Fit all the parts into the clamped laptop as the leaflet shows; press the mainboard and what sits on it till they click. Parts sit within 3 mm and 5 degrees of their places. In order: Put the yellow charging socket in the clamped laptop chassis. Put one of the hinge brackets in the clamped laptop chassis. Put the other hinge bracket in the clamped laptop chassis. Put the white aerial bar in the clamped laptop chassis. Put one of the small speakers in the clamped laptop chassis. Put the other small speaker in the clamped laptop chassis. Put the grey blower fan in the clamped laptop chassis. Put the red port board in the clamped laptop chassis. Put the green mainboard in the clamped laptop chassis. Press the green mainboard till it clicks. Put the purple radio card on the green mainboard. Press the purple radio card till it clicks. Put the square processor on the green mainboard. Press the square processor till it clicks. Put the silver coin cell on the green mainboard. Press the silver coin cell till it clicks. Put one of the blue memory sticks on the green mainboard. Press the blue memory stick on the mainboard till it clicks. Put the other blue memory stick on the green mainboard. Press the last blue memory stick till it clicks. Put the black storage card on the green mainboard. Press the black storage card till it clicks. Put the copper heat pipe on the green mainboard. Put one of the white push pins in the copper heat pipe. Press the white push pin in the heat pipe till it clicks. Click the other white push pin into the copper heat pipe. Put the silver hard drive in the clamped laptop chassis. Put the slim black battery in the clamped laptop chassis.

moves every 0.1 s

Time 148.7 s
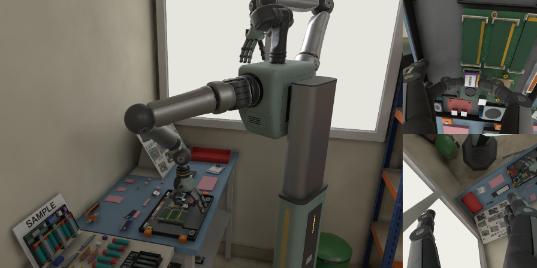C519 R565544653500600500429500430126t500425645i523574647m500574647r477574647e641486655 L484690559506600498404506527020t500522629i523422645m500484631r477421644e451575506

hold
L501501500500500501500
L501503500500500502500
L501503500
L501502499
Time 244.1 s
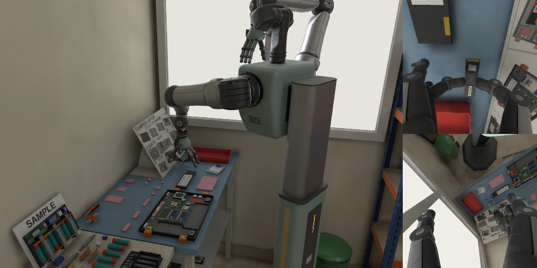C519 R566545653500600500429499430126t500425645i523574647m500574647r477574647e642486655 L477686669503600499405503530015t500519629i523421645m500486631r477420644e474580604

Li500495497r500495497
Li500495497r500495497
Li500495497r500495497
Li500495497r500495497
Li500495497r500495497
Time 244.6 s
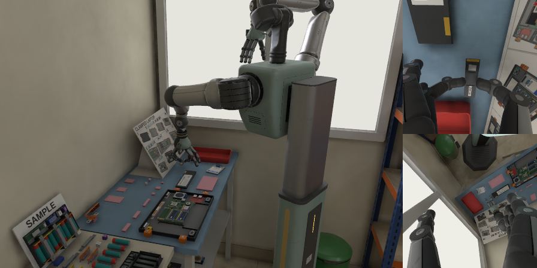C519 R566545653500600500429499430126t500425645i523574647m500574647r477574647e642486655 L477686669503600499405503531015t500519629i523413640m500486631r477413639e474580604

Li500495497r500495497
hold
hold
L499497489
L497496479
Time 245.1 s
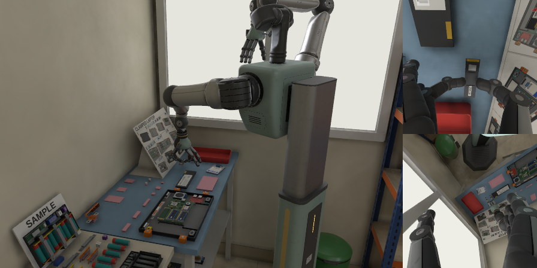C519 R566545653499600499429499430126t500425645i523574647m500574647r477574647e642486655 L476686666503600499405503531015t500519629i523409638m500486631r477409637e472579602

L494497468
L494499461500499499500
L494500454e471495465
L494500450e472494462
L493500448e474495460
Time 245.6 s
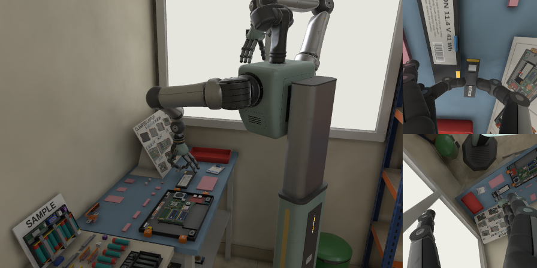C519 R566545653500600500429499430126t500425645i523574647m500574647r477574647e642486656 L473686643503600499405503530015t500519629i523409638m500486631r477409637e457577584

L493499447
L493499447500499500500
L493500448
L493501447
L493500448
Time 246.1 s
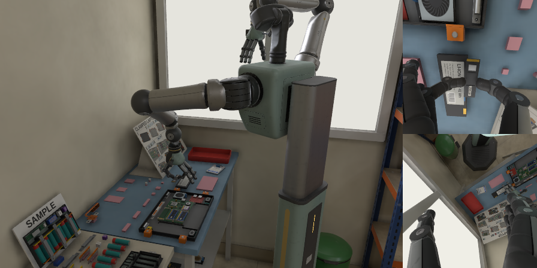C519 R566544653500600500429499430126t500425645i523574647m500574647r477574647e642486655 L470686615503600500404503529015t500519629i523409638m500486631r477409637e447575559

L493500448
L493500449
L493500449499499499500e497494455
L493500448e499492452
L494499448
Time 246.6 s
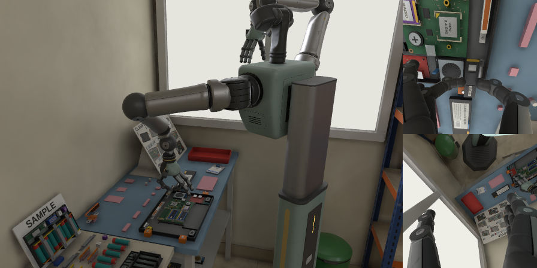C519 R566545653500600500429499430126t500425645i523574647m500574647r477574647e642486656 L466687587504600499404504528015t500519629i523409638m500486631r477409637e444572533

L494500448
L493500449
L494500450
L495500455500499500500
L496500460
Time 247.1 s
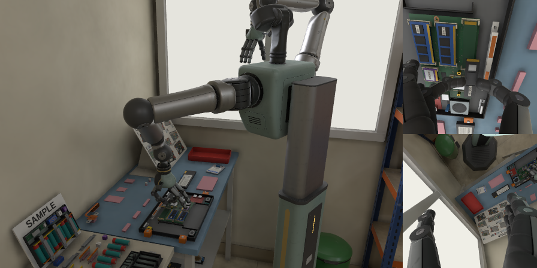C519 R565544653500600500429500430126t500425645i523574647m500574647r477574647e641486655 L463687560504600499404504527015t500519629i523409638m500486631r477409637e451570505

L496500465
L497501472
L498505481
L499507490
L500505496
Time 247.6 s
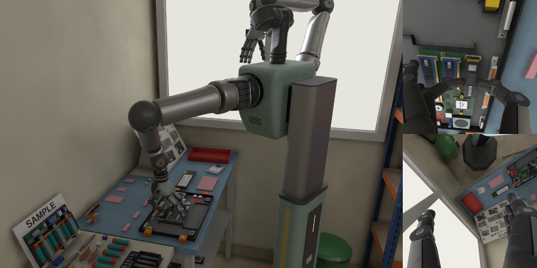C519 R565544653500600500429500430126t500425645i523574647m500574647r477574647e641486655 L461689549504600499404504527015t500519629i523409638m500486631r477409637e458569493

hold
hold
hold
hold
hold
L502499501
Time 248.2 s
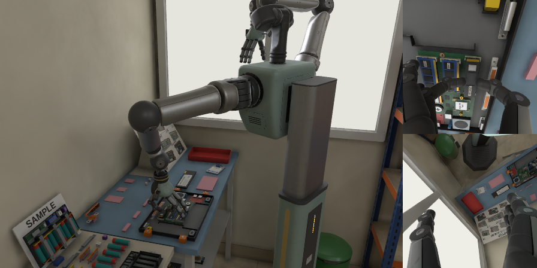C519 R565544653500600500429500430126t500425645i523574647m500574647r477574647e641486655 L461690549504600499404504527015t500519629i523409638m500486631r477409637e458570493

hold
L502499501
hold
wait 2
L501501500500500501500
L501504500501500501500
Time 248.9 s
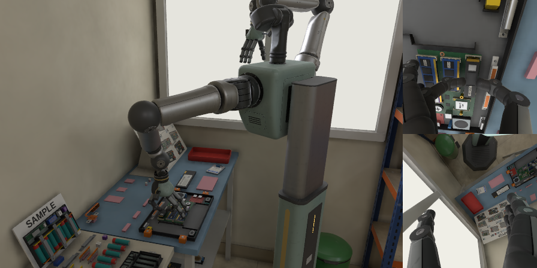C519 R565544653500600500429500430126t500425645i523574647m500574647r477574647e641486655 L462690550504600499404504527015t500519629i523409638m500486631r477409637e457570493

L501504500501500501500
L501502500
Li500495497r500495497
Li500495497r500495497
Li500495496r500495497
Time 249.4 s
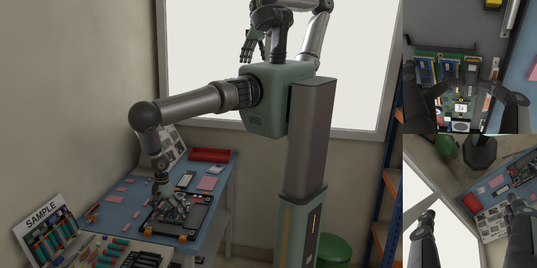C519 R565544653500600500429500430126t500425645i523574647m500574647r477574647e641486655 L462691550503600500404503527015t500519629i523404635m500486631r477405635e457570494

Li500496497r500495496
Lt500496498i500498498m500505497r500497498
Lt500499499i500501501m500502499r500501500
Lt500501500i500503502m500499500r500503502
Lr500503502
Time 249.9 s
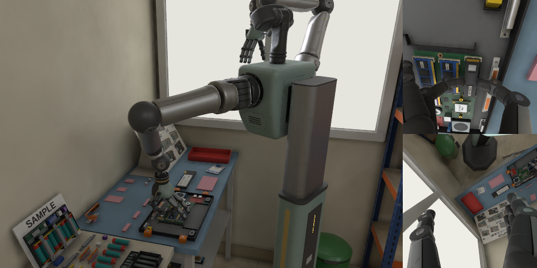C519 R565544653500600500429500430126t500425645i523574647m500574647r477574647e641486655 L462691550503600500404503527016t500519629i523402633m500486631r477403633e457570493

Lt500502500i500501501m500498500
Lt500504500i500497498m500495500r500498499
Lt500506500i500496497m500492500r500497498
Li500496497r500496498
Lt500503500r500496497
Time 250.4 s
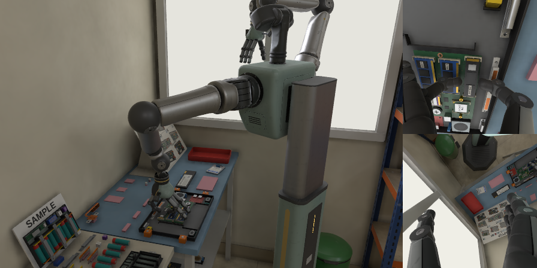C519 R565544653500600500429500430126t500425645i523574647m500574647r477574647e641486655 L462691550503600500404503527028t500524629i523400631m500478631r477400632e457570493

Li500498498
hold
Lr500499499
hold
L501497500
L501495500
L501492500
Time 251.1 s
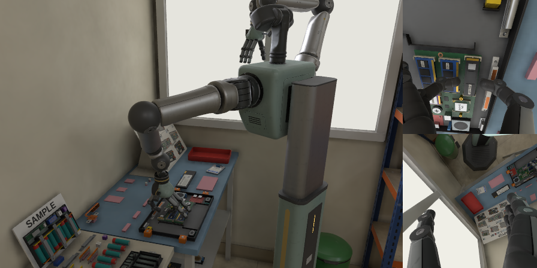C519 R565544653500600500429500430126t500425645i523574647m500574647r477574647e641486655 L462691550503600500404503527031t500526629i523398629m500477631r477398629e458570493

L501490500
L502492500
hold
L501499500
hold
Lt500498500m500502500
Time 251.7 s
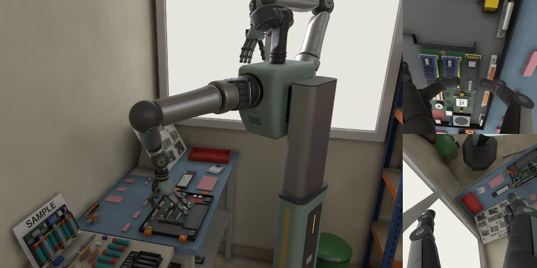C519 R565544653500600500429500430126t500425645i523574647m500574647r477574647e641486655 L462688550503600500404503527031t500526629i523398629m500477631r477398629e459569492

L501500500t500494500m500505500
L501500500499500499500t500491500m500509500
L500500499t500489500m500511500
L500500500t500491500m500505500
L500501499500500499500t500499500m500502500
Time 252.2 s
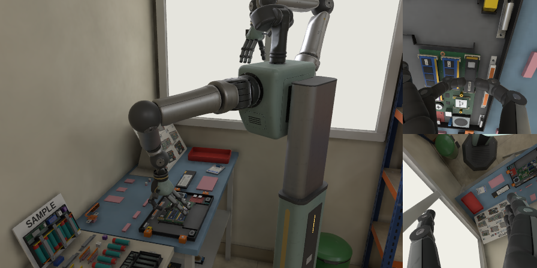C519 R565544653500600500429500430126t500425645i523574647m500574647r477574647e641486655 L461688550504600499404504527010t500515629i523398629m500487631r477398629e458569492

Lt500502499i500501501m500504498r500501501
L501500499499500499500t500502500i500499500m500502500r500499500
L501500499499500499500t500497500m500502500
L500503500t500499499i500501500m500501499r500501500
L501505500t500496498i500503502m500505497r500503502
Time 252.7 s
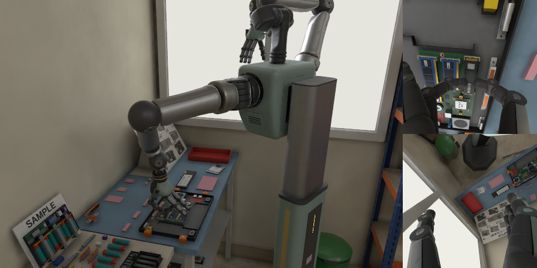C519 R565544653500600500429500430126t500425645i523574647m500574647r477574647e641486655 L461689549506600498404506527007t500515629i523398630m500489630r477398630e457570494

L502505500t500497500i500499499m500500501r500499499
L501505500t500499500i500497497m500501500r500497497
L501511500t500500501i500495496m500498502r500495496
L502517499t500500502
L502516499t500501503
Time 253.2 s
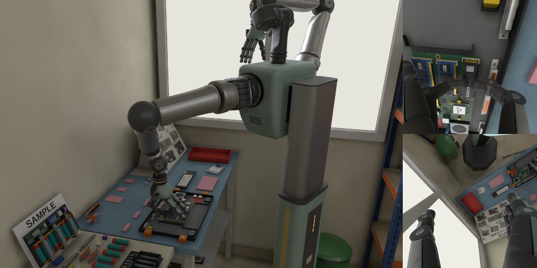C519 R566544653499600500429499430126t500425645i523574647m500574647r477574647e641486656 L461692550506600499404506527004t500511625i523400632m500490627r477400631e456571495

Lt500503504m500499503
Lt500501503i500501500m500502502r500501500
Lt500500503i500504504m500504502r500505504
L503511498i500505504
L502501499t500505505i500501501m500498504r500503502
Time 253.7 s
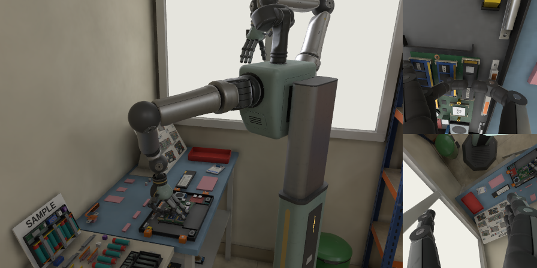C519 R566545653499600500429499430126t500425645i523574647m500574647r477574647e641486656 L461693550506600499404506527004t500512623i523402633m500490625r477402634e456571495

L501491499t500513506i500499499m500486506r500503502
L494488498500501501500t500520505i500495496m500478504r500494495
L485489498500504501500t500518502m500481502
L475493497500509502500t500512501
L467496497499514504500i500497497
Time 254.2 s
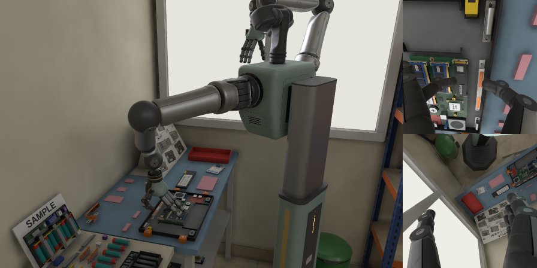C519 R565544653500600500429500430126t500425645i523574647m500574647r477574647e641486655 L454689549505600498406505534043t500531629i523399631m500470630r477400631e458569493

L459497496499518504500r500498498
L454497496499520504500
L452497495499521505500i500497497
L452497496498521505500r500497497
L452497496497521505500r500497497
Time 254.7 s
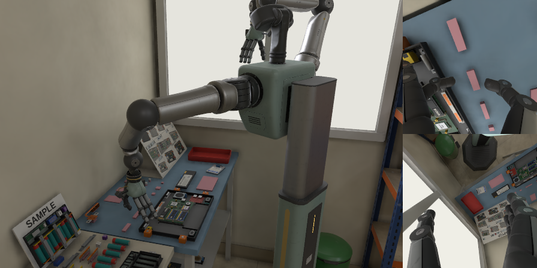C519 R565544653500600500429500430126t500425645i523574647m500574647r477574647e641486655 L429688546496600496424500565047t500534629i523400632m500468630r477400631e456569496

L452497495497521505500e492496514
L452497495497522505500e492497516
L452496496497521505500
L457498495496519504500r500496497
L461497496496517504500
